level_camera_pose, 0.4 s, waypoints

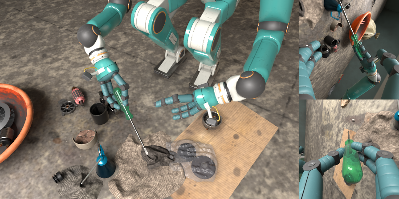R -108 565 445, 41 61 -68, -67 71 23, 13, tips 0 -15 145, 12 12 146, -12 18 146. L 37 556 410, -89 46 3, -44 -84 -31, 108, tips 0 63 146, 12 -62 147, -12 -62 147. Camera 846, -3 78 63, 100 4 0
R473641361541561432433571523013t500500500i500500500m500500500 L509639352411546503456416469108t500500500i500500500m500500500

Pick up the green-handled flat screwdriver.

R473641361541561432433571523000t500528485i500479490m500473487 L519644350409540511462408512108
